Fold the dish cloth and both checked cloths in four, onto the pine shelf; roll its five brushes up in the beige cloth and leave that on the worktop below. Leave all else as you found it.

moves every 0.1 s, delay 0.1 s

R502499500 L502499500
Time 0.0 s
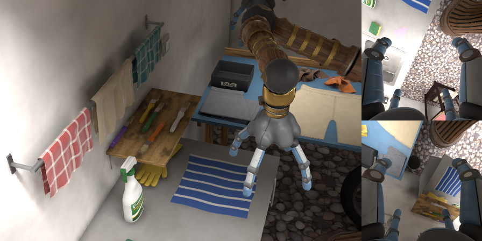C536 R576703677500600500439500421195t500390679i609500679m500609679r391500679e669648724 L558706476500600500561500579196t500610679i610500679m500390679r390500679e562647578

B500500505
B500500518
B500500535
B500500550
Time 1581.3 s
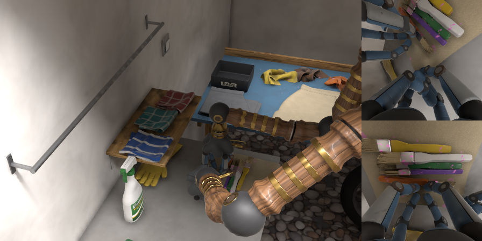C536 R535818598500600499410500456022t500479679i521500679m500521679r479500679e638752576 L518817572496575566589532468000t500505675i475500613m499488679r515500652e539709438

Ri501500500
R501500500
Ri500500499
hold
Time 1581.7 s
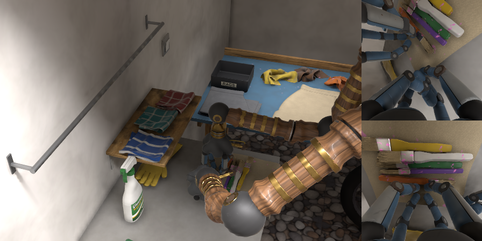C536 R535818598500600500410500456022t500479679i521500680m500521679r479500679e637752576 L518817572496575566589532468000t500505675i475500613m499488679r515500652e539709438

R502498499
R503497498
R504497498
R504497497
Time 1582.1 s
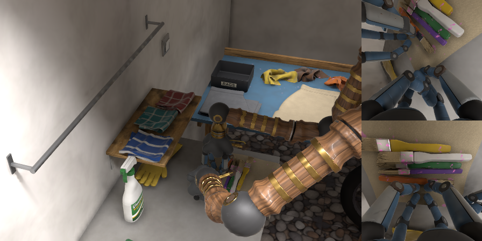C536 R535818598500600500410500456022t500479679i521500679m500521679r479500679e638752576 L518817572496575566589532468000t500505675i475500613m499488679r515500652e539709438

R505498496
R505499495
R506499495
R506499495
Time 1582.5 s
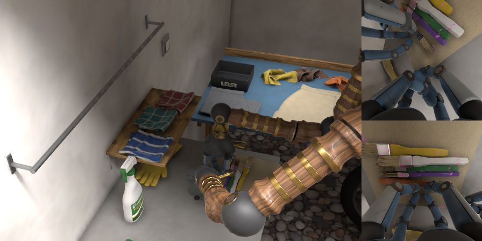C536 R537817596500600500410500456022t500479679i521500679m500521679r479500679e640753576 L518816572496575566589532468000t500505675i475500613m499488679r515500652e539709438

R506500495
R506500496
R505500497
R503501498
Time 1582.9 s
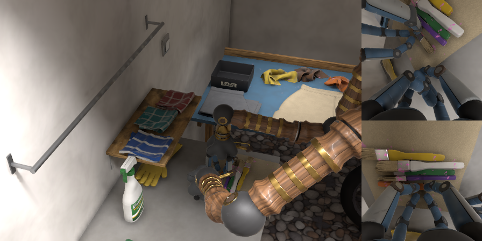C536 R539817594500600500410500456022t500479679i521500679m500521679r479500679e642754576 L518816572496575566589532468000t500505675i475500613m499488679r515500652e539709438

R502503499
R502503499
hold
R501501500
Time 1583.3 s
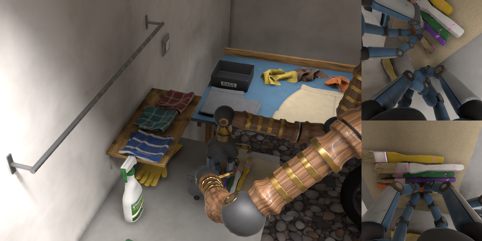C536 R540818593500600500410500456021t500479679i521500679m500520678r479500679e643754576 L518816572496575566589532468000t500505675i475500613m499488679r515500652e539709438

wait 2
Ri499500500m501502501
hold
Rt500498500i502500500m501505501r497500500
R501500501t500492500i508500500m501512501r492500500
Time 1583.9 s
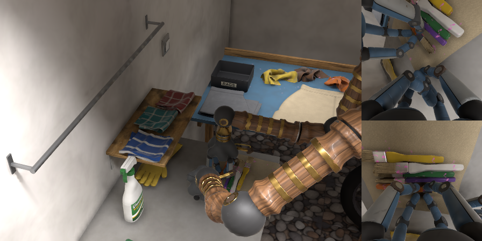C536 R540819593500600500410500456021t500479679i521500679m500520678r479500679e643754576 L518817572496575566589532468000t500505675i475500613m499488679r515500652e539709438

R500500502t500491500i509500500m501515501r491500500
R499500502m501515501
R499500502t500496500m500511501
Rt500497500r498500500
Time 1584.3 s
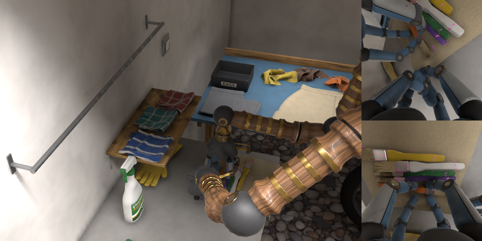C536 R539819594500600500410500456040t500471678i529500679m501531678r472500679e642754576 L518816572496575566589532468000t500505675i475500613m499488679r515500652e539709438

R500499501m499497500
R500499501t500500501m499494500
hold
Rt500501500
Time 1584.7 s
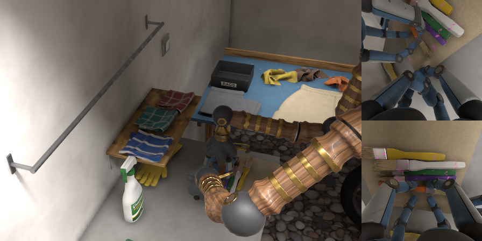C536 R538819594500600500410500456044t500469679i530500679m500533679r470500679e642753576 L518816572496575566589532468000t500505675i475500613m499488679r515500652e539709438

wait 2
R501500501
R500500501
R499500501
R499501502
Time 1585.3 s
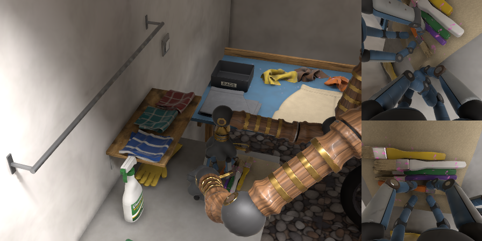C536 R538819594500600500410500456041t500470679i530500679m500531679r470500679e641753576 L518816572496575566589532468000t500505675i475500613m499488679r515500652e539709438

hold
R499500502
R499500502
R499500501
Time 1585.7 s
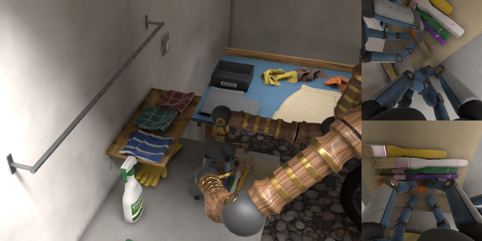C536 R537819595500600500410500456041t500470679i530500679m500531679r470500679e640753576 L518816572496575566589532468000t500505675i475500613m499488679r515500652e539709438

R499500501
R499500501
Rt500500501
hold
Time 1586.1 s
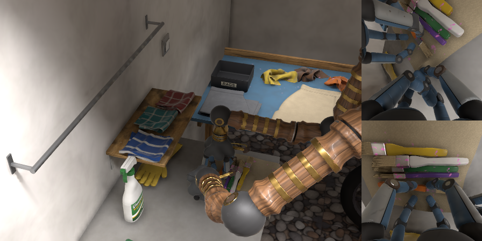C536 R536820595500600500410500456041t500470678i530500679m500531679r470500679e639753576 L518816572496575566589532468000t500505675i475500613m499488679r515500652e539709438

hold
Rt500499500
hold
hold
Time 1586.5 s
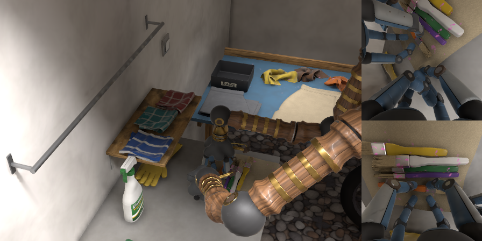C536 R536820595500600500410500456041t500470679i530500679m500531679r470500679e639753576 L518817572496575566589532468000t500505675i475500613m499488679r515500652e539709438

hold
R502500500500501500500
hold
R502499501500502500500
R503499501
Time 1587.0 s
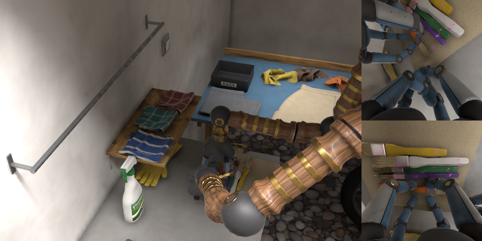C536 R536820595500600500410500457042t500469679i530500679m500531679r470500679e639753576 L518816572496575566589532468000t500505675i475500613m499488679r515500652e539709438

R503500501500502500500
R503500501500503500500
R503500501500503500500
R503501501
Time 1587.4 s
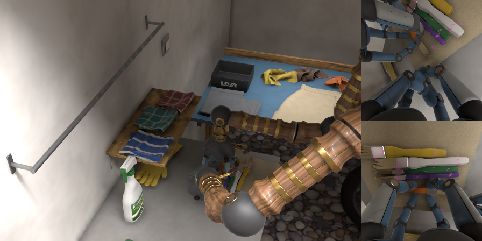C536 R537820596500600500408500460042t500469679i530500679m500531679r470500679e640753576 L518816572496575566589532468000t500505675i475500613m499488679r515500652e539709438

R503502501500501500500
R502503502
R502503502
R502502501
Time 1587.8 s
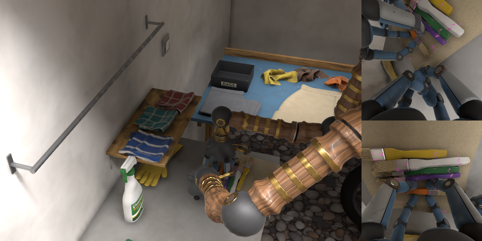C536 R538821596500600500407500462042t500469679i530500679m500531679r470500679e640753576 L518816572496575566589532468000t500505675i475500613m499488679r515500652e539709438

hold
hold
Rt500503500i497500500m500498500r502500500
Rt500505500i495500500m500495500r505500500
Rt500505500i495500500
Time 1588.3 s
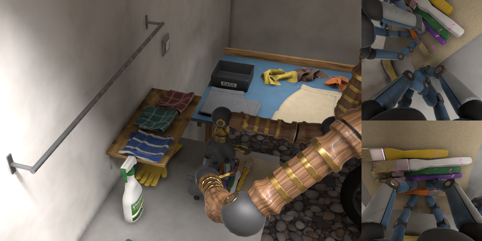C536 R538822596501600500407500462042t500469679i530500679m500531679r470500679e641753576 L518817572496575566589532468000t500505675i475500613m499488679r515500652e539709438

Rt500505500i494500500m500495500r505500500
Rt500505500i494500500m500499500r505500500
Rt500501500i499500500r505500500
Rt500504498i494500497m501494497r505500497
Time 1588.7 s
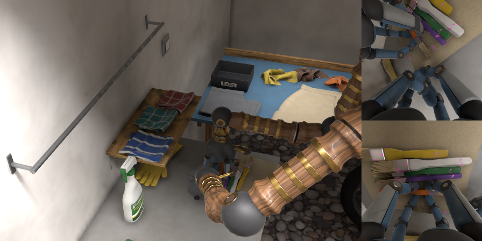C536 R538822596500600500407500462032t500475679i525500680m499527680r474500679e641753576 L518816572496575566589532468000t500505675i475500613m499488679r515500652e539709438

Rt500507497i490501495m501488495r510499495
Rt500510495i486501493m501484493r513499493
Rm501486494
hold
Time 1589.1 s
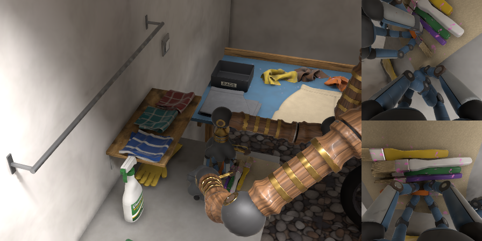C536 R538822596501600500407500462025t500478678i521498678m498523678r477503678e641753576 L518817572496575566589532468000t500505675i475500613m499488679r515500652e539709438

hold
hold
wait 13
R501498501500499501500
hold
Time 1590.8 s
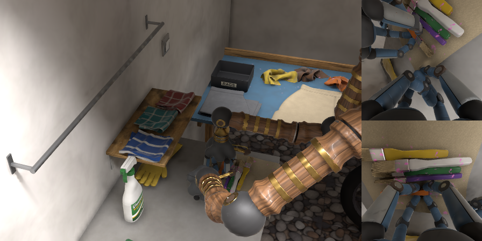C536 R538822596500600500407500462023t500479678i520497678m497522677r478503678e641753576 L518817572496575566589532468000t500505675i475500613m499488679r515500652e539709438

R502498501500499500500
R503498501500498500500
R502498502
R502499502500499500500
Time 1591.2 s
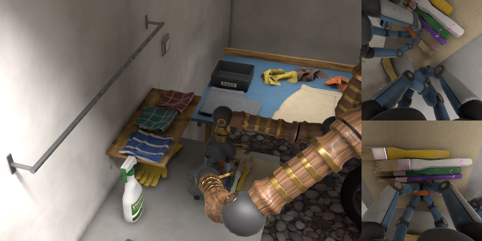C536 R538821597500600500408500460023t500479678i520497678m497522677r478503678e641753576 L518816572496575566589532468000t500505675i475500613m499488679r515500652e539709438

R503499502500498500500
R503499502500498500500
R504499502
R505499502500499500500
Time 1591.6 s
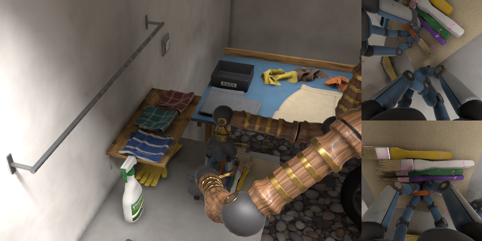C536 R539821597500600500409500458023t500479678i520497678m497522677r478503678e642753577 L518817572496575566589532468000t500505675i475500613m499488679r515500652e539709438

R506499501500498500500
R506499501
R506499500
R506499499
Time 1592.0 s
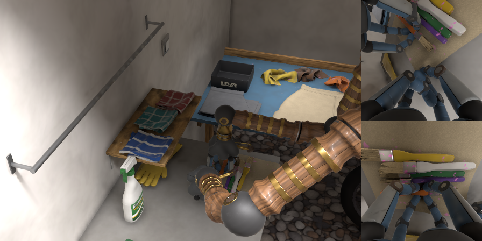C536 R541821598500600500410500456023t500479678i520497678m497522677r478503678e644754577 L518816572496575566589532468000t500505675i475500613m499488679r515500652e539709438

R506500499
R506500499
R505499499
R505499499
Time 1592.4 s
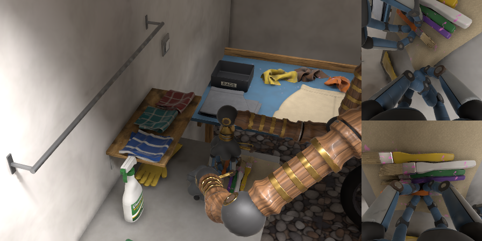C536 R543821597500600500410500456023t500479678i520497678m497522677r478503678e646754578 L518817572496575566589532468000t500505675i475500613m499488679r515500652e539709438

R505500499
R504500499
R503499499
hold
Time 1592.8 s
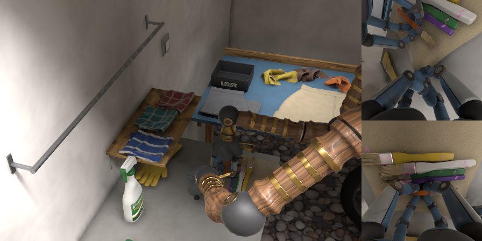C536 R544821597500600500410500456023t500479678i520497678m497522677r478503678e647754578 L518816572496575566589532468000t500505675i475500613m499488679r515500652e539709438

hold
hold
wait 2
R501498501
R501497501
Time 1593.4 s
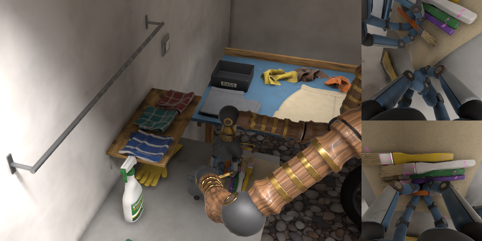C536 R545821597500600500410500456023t500479678i520497678m497522677r478503678e648754578 L518817572496575566589532468000t500505675i475500613m499488679r515500652e539709438

R500495500
R500495499
R500495500
R500494500
